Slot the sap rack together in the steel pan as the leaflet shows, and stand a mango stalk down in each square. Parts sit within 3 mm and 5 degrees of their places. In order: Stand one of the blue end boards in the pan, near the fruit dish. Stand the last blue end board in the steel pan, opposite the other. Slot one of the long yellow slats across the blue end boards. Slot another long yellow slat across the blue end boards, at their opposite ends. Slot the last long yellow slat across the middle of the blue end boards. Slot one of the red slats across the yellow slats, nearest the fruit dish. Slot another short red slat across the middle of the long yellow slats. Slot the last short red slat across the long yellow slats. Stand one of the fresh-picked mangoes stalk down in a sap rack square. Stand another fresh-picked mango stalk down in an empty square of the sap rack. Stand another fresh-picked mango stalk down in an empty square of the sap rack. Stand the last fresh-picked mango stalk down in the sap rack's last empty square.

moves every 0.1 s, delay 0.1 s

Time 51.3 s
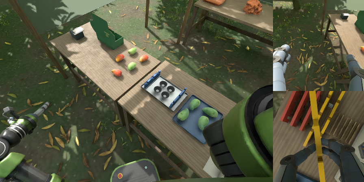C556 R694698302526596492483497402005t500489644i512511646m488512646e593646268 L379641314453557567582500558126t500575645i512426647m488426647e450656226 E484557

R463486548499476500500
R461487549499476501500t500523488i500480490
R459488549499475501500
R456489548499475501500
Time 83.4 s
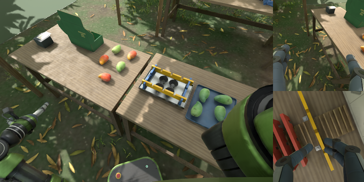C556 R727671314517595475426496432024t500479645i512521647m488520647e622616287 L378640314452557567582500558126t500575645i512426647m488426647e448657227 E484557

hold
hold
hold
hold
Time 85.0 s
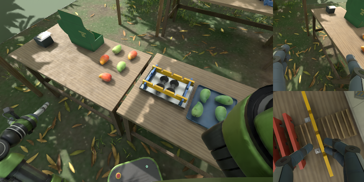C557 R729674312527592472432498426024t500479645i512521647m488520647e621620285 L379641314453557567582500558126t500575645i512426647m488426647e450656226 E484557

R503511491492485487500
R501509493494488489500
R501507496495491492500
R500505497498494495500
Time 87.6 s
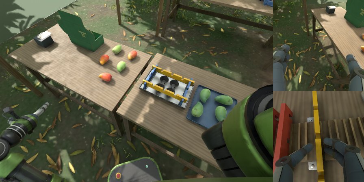C556 R731691310550582472450500413024t500479645i512521647m488520647e614628282 L379641314453557567582500558126t500575645i512426647m488426647e450656226 E484557

hold
Rt500504500i500495500m500496500
R499500499m500495500
Rt500505500i500495500m500495500
Rt500505500i500494500m500495500
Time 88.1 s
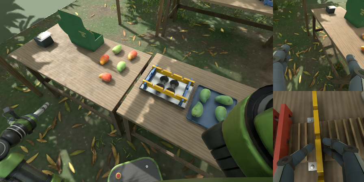C556 R731691309550582472450500413018t500482645i512517647m488517647e614628282 L379641314453557567582500558126t500575645i512426647m488426647e450656226 E484557

R499500499t500505500i500495500m500495500
Rt500505500i500494500m500495500
R499500499t500505500i500497500m500495500
Rt500505498i500495498m500496498
Rt500515492i500488494m500489494
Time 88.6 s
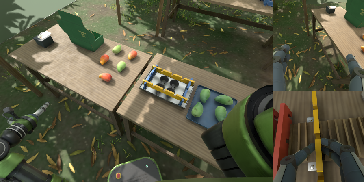C556 R731691310550582472450500413008t500486646i512512647m488512647e615628282 L379641314453557567582500558126t500575645i512426647m488426647e450656226 E484557

Rt500523486i500481490m500482490
R500498499t500525486i500479490m500480491
R500496499
R500490499t500523487
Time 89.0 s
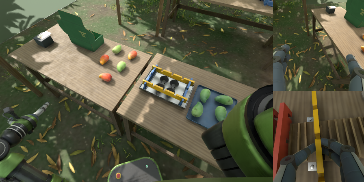C556 R731692309550582472450500413005t500489644i512511646m488511646e614628282 L379641314453557567582500558126t500575645i512426647m488426647e450656226 E484557

R500484499500501500500
R502475497499503500500i500479490m500481491
R505466493499506501500
R511455485498511502500
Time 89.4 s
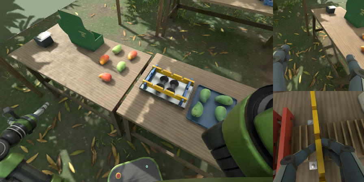C556 R731687309549582470449499414005t500489644i512511646m488512646e614628282 L379641314453557567582500558126t500575645i512426647m488426647e450656226 E484557

R517447478498516503500
R520443474498519503500
R519445474498519503500
R514455479499515502500
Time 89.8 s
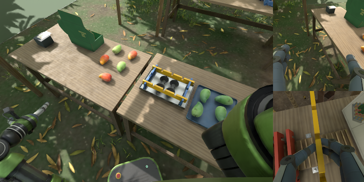C556 R736670302540583461435496424005t500489644i512512646m488512646e620622283 L379641314453557567582500558126t500575645i512426647m488426647e450656226 E484557

R509467485500510501500
R503482492500506501500
hold
hold
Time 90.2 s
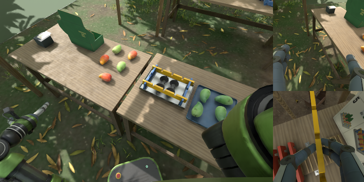C556 R739660298533583456426494433005t500489644i512512646m488512646e625614283 L379641314453557567582500558126t500575645i512426647m488426647e450656226 E484557

hold
hold
B503504504
B508511511
B515520519
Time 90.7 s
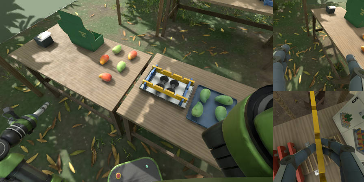C556 R739660298533583456426494433005t500489644i512512646m488512646e625614284 L379641314453557567582500558126t500575645i512426647m488426647e449656226 E484557

R495495501 B521529526
B527537533
B531544540
B535549545
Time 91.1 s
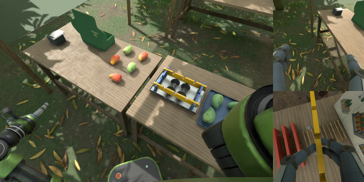C556 R738660298533584456426494433005t500489644i512512646m488512646e624614284 L378640313452557567582500558126t500575645i512426647m488426647e448656226 E484557

Rt500522488i500478489m500480490 B537554549
B539557552
B540559554
B541560555
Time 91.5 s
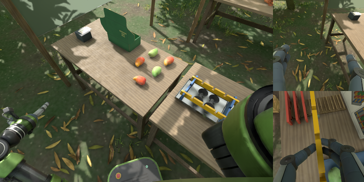C557 R739660297533583456426494433005t500489644i512511646m488511646e625614283 L378641313453557567582500558126t500575645i512426647m488426647e449656226 E484557

B541559555
B539557553
B537553549
B534549544
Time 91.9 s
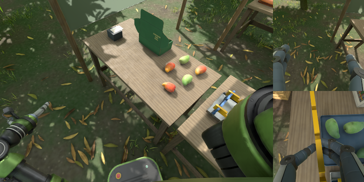C557 R740660297533583456426494433005t500489644i512511646m488511646e626614283 L379641313453558567582500558126t500575645i512426647m488426647e450656225 E484557

B530543539
B525536534
B520528527
B515519519
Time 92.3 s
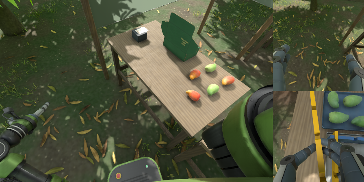C557 R740660297533583456426494433005t500489644i512511646m488511646e627613283 L380641313453558567582500558126t500575645i512426647m488426647e451656225 E484557

B509511510
hold
hold
hold
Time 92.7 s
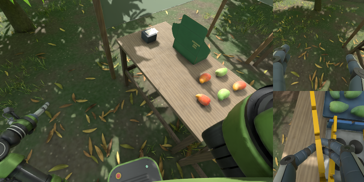C557 R740660297533583456426494433005t500489644i512511646m488511646e627613283 L380641313453557567582500557126t500575645i512426647m488426647e451656225 E484557

hold
hold
hold
hold
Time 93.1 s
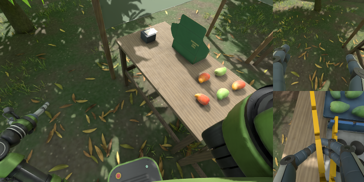C556 R739660298533583456426494433005t500489644i512511646m488511646e625614284 L379641314453557567582500558126t500575645i512426647m488426647e449656226 E484557

hold
hold
Rt500521489
hold
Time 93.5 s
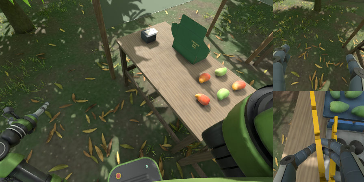C556 R740660298533583456426494433005t500489644i512511646m488511646e626614283 L379641314453557567582500558126t500575645i512426647m488426647e450656226 E484557

hold
R492498497499502499500
R485499495497504499500
R470500491496508499500
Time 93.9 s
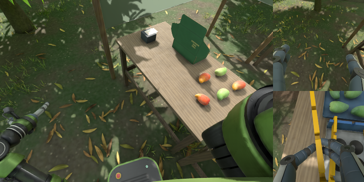C556 R739660297533583455425494434005t500489644i512511646m488511646e625614283 L379641314453557567582500558126t500575645i512426647m488426647e450656226 E484557

R457501488495511499500
R444502484496513498500
R437504481498513498500
R437507481500512498500
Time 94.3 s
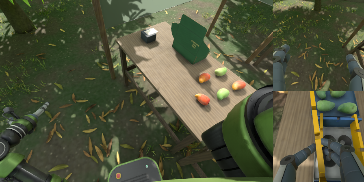C557 R725661293529580448418492443005t500489644i512511646m488511646e616626283 L379641314453557567582500558126t500575645i512426647m488426647e450656226 E484557

R442510482501509499500
R457512487501506499500
R472512491501504500500
R486509495501502500500
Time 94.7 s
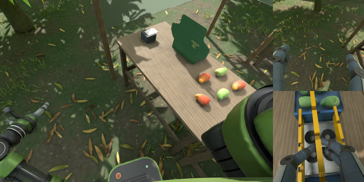C556 R707664289525580446413495451005t500489644i512511646m488511646e601639279 L379641314453557567582500558126t500575645i512426647m488426647e450656226 E484557

hold
hold
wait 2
R499503499
R500509499499501501500
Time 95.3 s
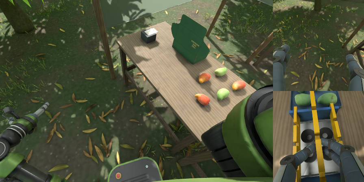C556 R705666288524581446412495452005t500489644i512511646m488511646e598642278 L379641314453557567582500558126t500575645i512426647m488426647e450656226 E484557

R500516499
R500519499499501501500
R500520499
R499520499
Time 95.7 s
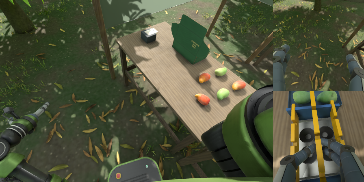C556 R705670288523581446412494453005t500489644i512511646m488511646e598641278 L379641314453557567582500558126t500575645i512426647m488426647e450656226 E484557

R499519499
R499519499
R499516499
R499514499
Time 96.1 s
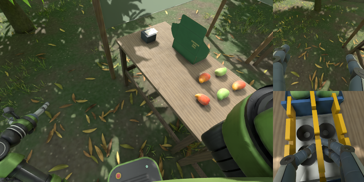C556 R705678288523581445412493453005t500489644i512511646m488511646e597642278 L379641314453557567582500558126t500575645i512426647m488426647e450656226 E484557

R499511499t500521490i500477488m500479490
R499509499
R499506499
hold
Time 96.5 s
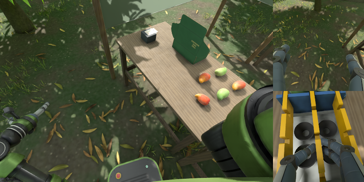C556 R705682288523581445412493453005t500488644i512511646m488511646e597642278 L379641314453557567582500558126t500575645i512426647m488426647e450656226 E484557

hold
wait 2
Rt500511496i500488495m500489496
R500499499t500499500i500499500m500499500
Rt500498500i500501500m500501500
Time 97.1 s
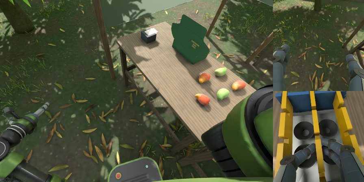C556 R705683288523581445412493453006t500488644i512511647m488512646e597642278 L379641314453557567582500558126t500575645i512426647m488426647e450656226 E484557

R500497499t500498500i500503500m500503500
R499493499t500497500i500503500m500504500
R499487499t500494500i500507500m500507500
R499481499t500494501
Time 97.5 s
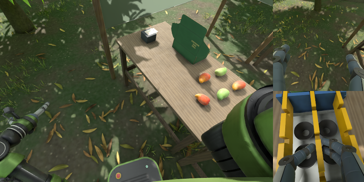C556 R705682288523581445412493453012t500485645i512514647m488514646e597642278 L379641314453557567582500558126t500575645i512426647m488426647e450656226 E484557

R501477499501500501500
R509477501502499503500
R521479504505498506500t500499500
R536483509508496509500t500499500
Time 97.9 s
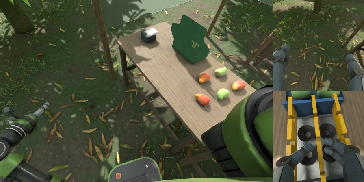C556 R707675288522582446412492453023t500479646i512520647m488520647e599641278 L379641314453557567582500558126t500575645i512426647m488426647e450656226 E484557

R548484512511494511500
R551483513513492511500
R547481512513492509500
R535481509511493506500
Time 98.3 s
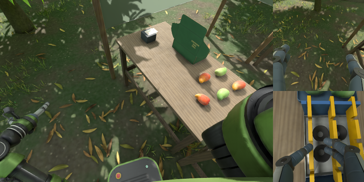C557 R721670292514589458417488446024t500479645i512520647m488520647e614628280 L379641314453557567582500558126t500575645i512426647m488426647e450656226 E484557

R522484505508496504500
R511490502505497502500
hold
hold
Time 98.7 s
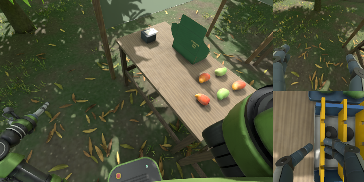C556 R729666295512593466420488441024t500479645i512520647m488520647e625616280 L379641314453557567582500558126t500575645i512426647m488426647e450656226 E484557

hold
R499499499
hold
B499499500
B495496499
B489492497
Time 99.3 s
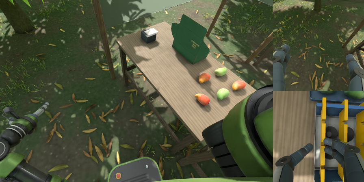C556 R730666295512594467421489440024t500479645i512520647m488520647e626615280 L379641314453557567582500558126t500575645i512426647m488426647e450656226 E484557

B482487495
B476483493
B470478491
B465474490
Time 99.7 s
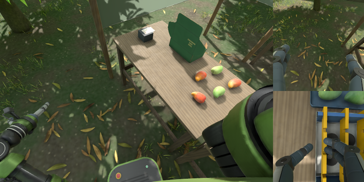C557 R730666294512593467421489440024t500479645i512520647m488520647e627615279 L380641313453558567582500558126t500575645i512426647m488426647e451656225 E484557

B460471489
B456468488
B452465486
B448462485
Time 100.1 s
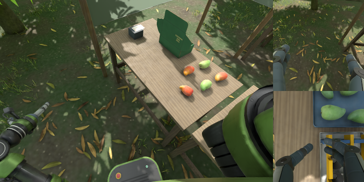C557 R730666294512593467421489440024t500479645i512520647m488520647e626615279 L379641313453557567582500558126t500575645i512426647m488426647e451656225 E484557

B445460484
B442458484
B440456483
B438455483
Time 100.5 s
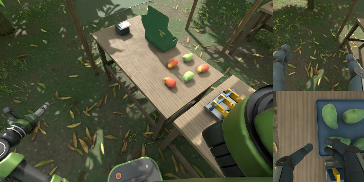C557 R730666295512594467421489440024t500479645i512520647m488520647e626615279 L379641313453557567582500558126t500575645i512426647m488426647e450656226 E484557

B438455482
B438455482
B438455482
B439456483
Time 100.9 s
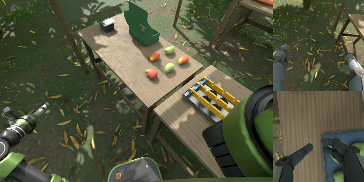C556 R729666295512594467421489440024t500479645i512520647m488520647e625616280 L379641314453557567582500558126t500575645i512426647m488426647e450656226 E484557

B441457484
B444459484
B447461485
B450464486
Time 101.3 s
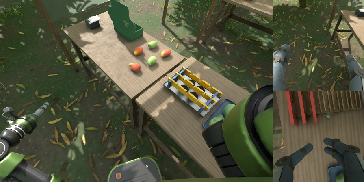C556 R729666295512594467421489440024t500479645i512520647m488520647e628616277 L379641314453557567582500558126t500575645i512426647m488426647e452656224 E484557

B454467487
B459470488
R498498500 B464473490
B469477491
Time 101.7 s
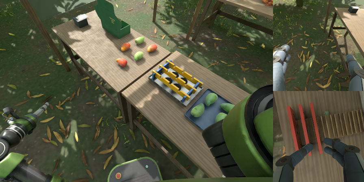C556 R729666295512594467421489440024t500479645i512520647m488520647e627616278 L378641314453557567582500558126t500575645i512426647m488426647e451656225 E484557

B475481493
B481486494
B486490496
B492495498
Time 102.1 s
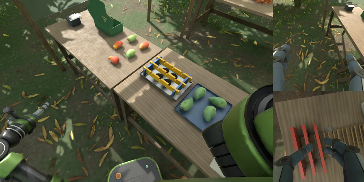C556 R729666295512594467421489440024t500479645i512520647m488520647e624616280 L378640314452557567582500558126t500575645i512426647m488426647e449656227 E484557

hold
hold
hold
hold
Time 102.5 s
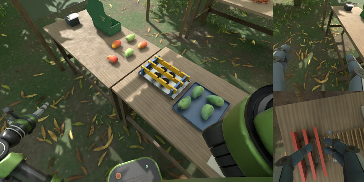C556 R729666295512594467421489440024t500479645i512520647m488520647e625616280 L379641314453557567582500558126t500575645i512426647m488426647e450656226 E484557

hold
hold
hold
hold
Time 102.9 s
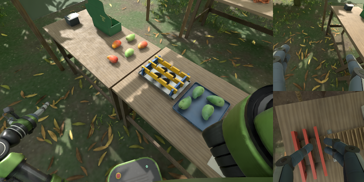C557 R730666295512594467421489440024t500479645i512520647m488520647e626615280 L379641314453557567582500558126t500575645i512426647m488426647e450656226 E484557

hold
hold
hold
hold
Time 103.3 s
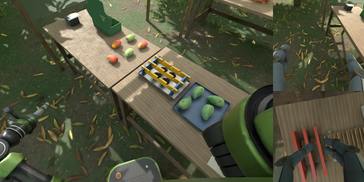C556 R730666295512594467421489440024t500479645i512520647m488520647e626615280 L379641314453557567582500558126t500575645i512426647m488426647e450656226 E484557

R499502498501499500500
R498506498502498499500
R497516497505496499500
R496525496507493498500
R496530494509492498500
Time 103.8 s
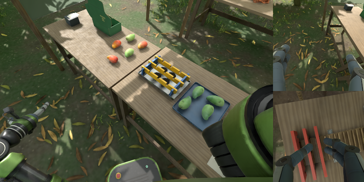C556 R729668295513594469422491438024t500479645i512520647m488520647e625617279 L379641314453557567582500558126t500575645i512426647m488426647e450656226 E484557

R497530493509491498500
R498524494507493498500
R499517497505495499500
R498509498
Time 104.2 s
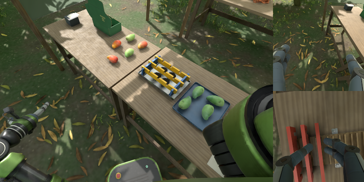C556 R729678293518596479428498431024t500479645i512520647m488520647e622622274 L379641314453557567582500558126t500575645i512426647m488426647e450656226 E484557

R499503499
hold
hold
hold
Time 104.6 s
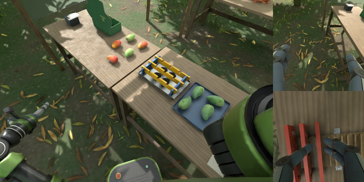C556 R728681293518597482429500429024t500479645i512520647m488520647e621623273 L379641314453557567582500558126t500575645i512426647m488426647e450656226 E484557

R499504499
R499510500
R499517500
R499520500
R499520499
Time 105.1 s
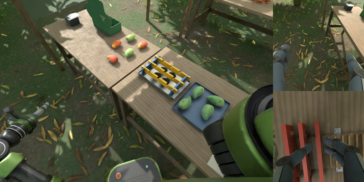C556 R729683293518597482429500429024t500479645i512520647m488520647e621623274 L379641314453557567582500558126t500575645i512426647m488426647e450656226 E484557

R499517499
R499511499
hold
hold
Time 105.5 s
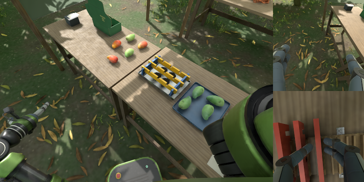C556 R728690293518597482429500429024t500479645i512520647m488520647e622622274 L379641314453557567582500558126t500575645i512426647m488426647e450656226 E484557

hold
Rt500504500i500495500m500496500
R499500499t500505500i500494500m500495500
R499501499t500505500i500494500
Rt500505500i500494500m500495500
